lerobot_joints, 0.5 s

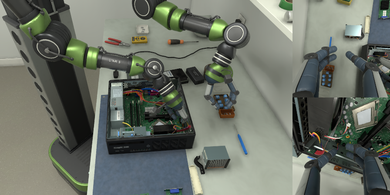R joints -40 18 58 -49 -43 -92, 574 117 880, 25 22 -94, -94 28 -18, 22, tips 0 -19 146, 12 19 147, -12 20 146. L joints 4 31 61 35 -100 33, 703 176 998, 44 -17 -88, -69 -69 -21, 22, tips 0 20 145, 12 -19 147, -12 -19 146. Torso joints 795. Camera 854 -420 1578, -46 54 -70, 76 65 0
{"right_j1.pos": -39.8, "right_j2.pos": 18.5, "right_j3.pos": 58.4, "right_j4.pos": -48.9, "right_j5.pos": -43.2, "right_j6.pos": -92.4, "right_grip.pos": 17, "right_thumb_x.pos": 0.0, "right_thumb_y.pos": -19.4, "right_thumb_z.pos": 146.1, "right_index_x.pos": 11.5, "right_index_y.pos": 19.4, "right_index_z.pos": 146.7, "right_middle_x.pos": -11.5, "right_middle_y.pos": 19.6, "right_middle_z.pos": 146.5, "left_j1.pos": 4.0, "left_j2.pos": 31.3, "left_j3.pos": 61.0, "left_j4.pos": 35.1, "left_j5.pos": -100.2, "left_j6.pos": 33.5, "left_grip.pos": 17, "left_thumb_x.pos": 0.0, "left_thumb_y.pos": 19.9, "left_thumb_z.pos": 145.2, "left_index_x.pos": 11.5, "left_index_y.pos": -18.8, "left_index_z.pos": 146.6, "left_middle_x.pos": -11.5, "left_middle_y.pos": -18.7, "left_middle_z.pos": 146.5, "t1.pos": 795.4}

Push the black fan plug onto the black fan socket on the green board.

{"right_j1.pos": -40.1, "right_j2.pos": 14.7, "right_j3.pos": 72.6, "right_j4.pos": -41.9, "right_j5.pos": -50.8, "right_j6.pos": -102.4, "right_grip.pos": 35, "right_thumb_x.pos": 0.0, "right_thumb_y.pos": -31.1, "right_thumb_z.pos": 145.9, "right_index_x.pos": 11.5, "right_index_y.pos": 29.7, "right_index_z.pos": 146.8, "right_middle_x.pos": -11.5, "right_middle_y.pos": 29.9, "right_middle_z.pos": 146.5, "left_j1.pos": 4.0, "left_j2.pos": 31.5, "left_j3.pos": 60.6, "left_j4.pos": 35.0, "left_j5.pos": -100.0, "left_j6.pos": 33.4, "left_grip.pos": 17, "left_thumb_x.pos": 0.0, "left_thumb_y.pos": 19.9, "left_thumb_z.pos": 145.2, "left_index_x.pos": 11.5, "left_index_y.pos": -18.8, "left_index_z.pos": 146.6, "left_middle_x.pos": -11.5, "left_middle_y.pos": -18.8, "left_middle_z.pos": 146.4, "t1.pos": 795.6}
